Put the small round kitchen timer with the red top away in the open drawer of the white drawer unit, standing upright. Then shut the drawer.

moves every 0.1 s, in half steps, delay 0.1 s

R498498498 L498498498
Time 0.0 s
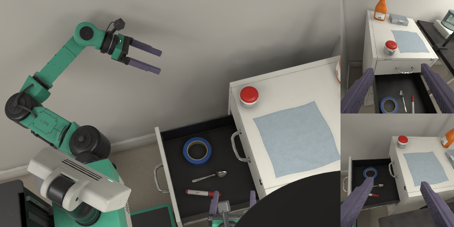C565 R515787323512564576599487495080e492795225 L465800430587546482501462407080e365794391

L508504497502498502500
L522514494505498508500
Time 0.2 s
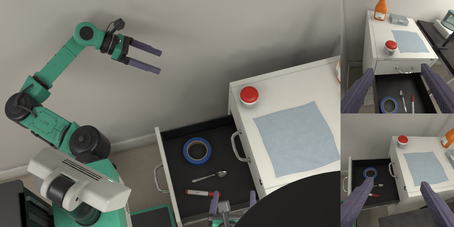C565 R515787323512564576599487495080e492795226 L465801430587546483502462407080e365794391

L541526489507496513500
L561538487510492519500
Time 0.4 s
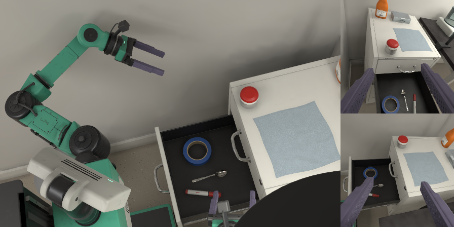C565 R515787323512564576599487495080e492795226 L469803430585550484504464407080e366793392

L575546486512490525500
L583550483514490527500
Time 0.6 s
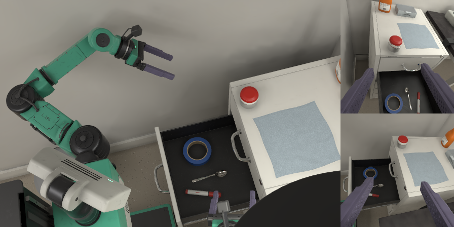C565 R515787323512564576599487495080e492795226 L476808428581557489510469406080e368789395

L585552481514490527500
L585552483514490525500e582466568
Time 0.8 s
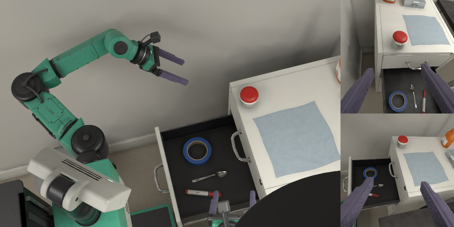C565 R515787323512564576599487495080e492795226 L486814427575566495516475405080e373783401

L585550483514490523500
L585548483512490523500
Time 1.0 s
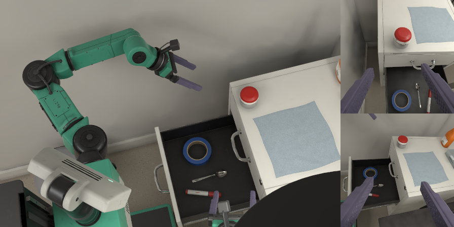C565 R515787323512564576599487495080e492795226 L495820425568573501521481404080e381779408

L583548483512490521500
L583544483512490519500
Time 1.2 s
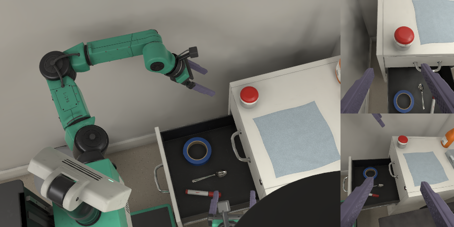C565 R515787323513564576599487495080e492795226 L505825423561579506525487404080e393779415

L579540484511492517500
L575536484509492515500
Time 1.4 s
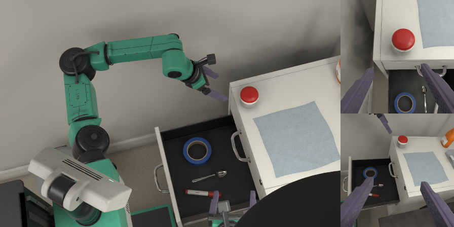C565 R515787323513564576599487495080e492795226 L514830421555583510529493404080e405783420

L561528487507494511500
L543518490505496508500
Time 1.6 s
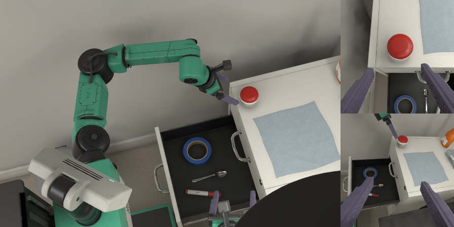C565 R515787323512564576599487495080e492795225 L522835419550585514531497405080e418788421

L524510494504498504500
L508502497
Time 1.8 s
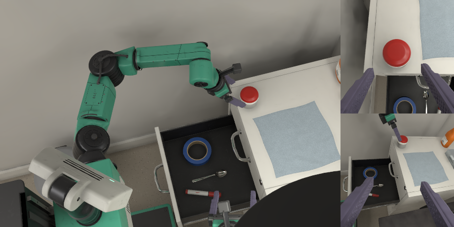C565 R515787323512564576599487495080e492795225 L526836419548586515532499405080e425791421

hold
hold
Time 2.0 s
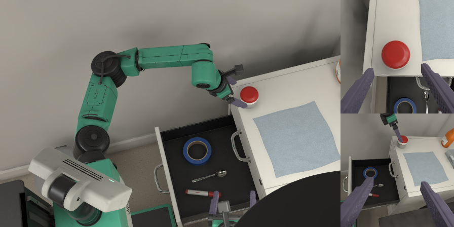C565 R515787323512564576599487495080e492795225 L527837419548586516532500405080e427792421

hold
hold
hold
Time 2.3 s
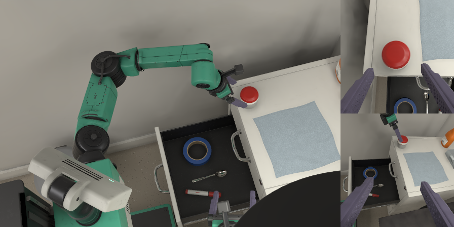C565 R515787323512564576599487495080e492795225 L527837419548586516532500405080e427792421

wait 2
L504512502
L512528505
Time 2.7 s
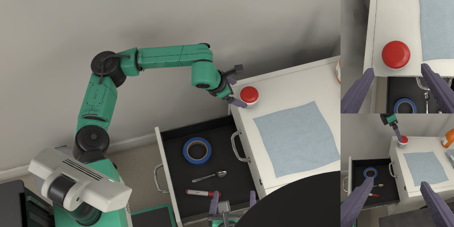C565 R515787323512564576599487495080e492795225 L526837419548586516532500405080e427792421

L521540506
L525544508
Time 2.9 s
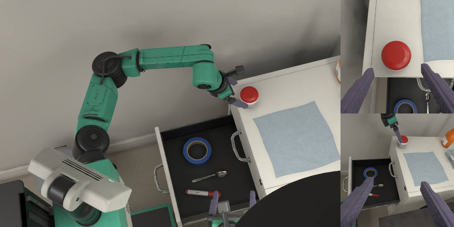C565 R515787323512564576599487495080e492795225 L528840419548586516532500405080e428793420

L525546508
L523546508
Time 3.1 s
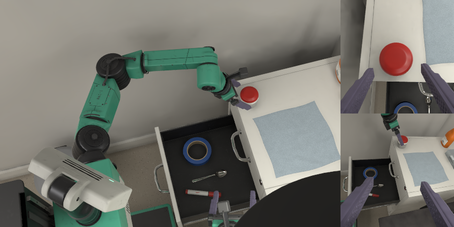C565 R515787323512564576599487495080e492795225 L531845420548586516532500405080e431795420

L521538506
L516530505
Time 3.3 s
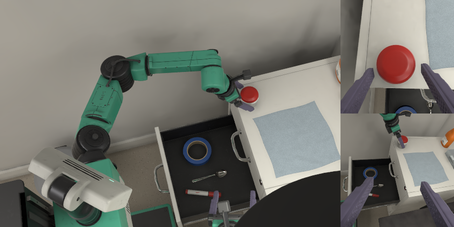C565 R515787323512564576599487495080e492795225 L534850421548586516532500405080e433797419

L508516501
hold
